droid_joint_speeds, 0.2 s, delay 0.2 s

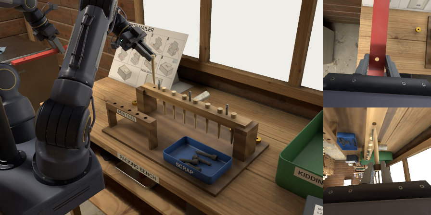R joints -39 56 4 65 -61 104 -54, 520 -44 1100, 20 -76 -61, 97 25 0, 16. L joints 7 -14 -7 121 -19 45 -9, 364 337 1093, 42 0 -91, -1 -100 0, 36. Torso joints 541. Base. Camera -239 -841 1492, 62 62 -48, 69 -72 -4

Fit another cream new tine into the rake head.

[0.04, 0.07, -0.01, 0.10, 0.01, -0.11, 0.13, 0.93, 0.00, 0.00, 0.00, 0.00, 0.00, 0.00, 0.00, 0.78, 0.000, 0.000, 0.000, 0.00]
